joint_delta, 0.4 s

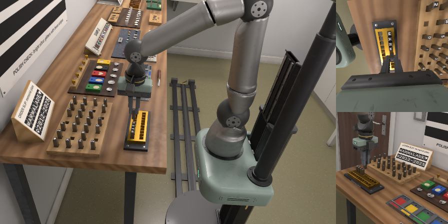R joints 11 0 11 125 0 55 -89, 397 5 100, 0 0 -100, 100 0 0, 11. Torso joints 418. Base. Camera 351 772 687, -8 -79 -60, -99 1 11

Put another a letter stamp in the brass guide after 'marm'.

R501498499505500498498489 B500500500
